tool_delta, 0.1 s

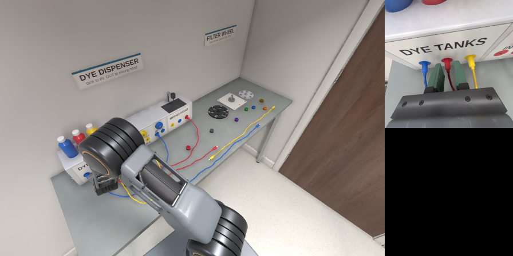R -412 680 429, -54 55 64, 74 -6 67, 24. Base. Camera 747, 0 70 72, 100 0 0

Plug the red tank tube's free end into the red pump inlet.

R489531462492497506500 B500500500
